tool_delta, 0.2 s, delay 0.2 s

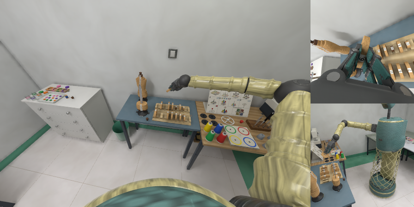R 154 494 809, -21 67 71, 60 67 -45, 15. Base. Head -10 40. Camera 818, 0 64 77, 100 0 0

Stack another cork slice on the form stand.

R436429485532532531485
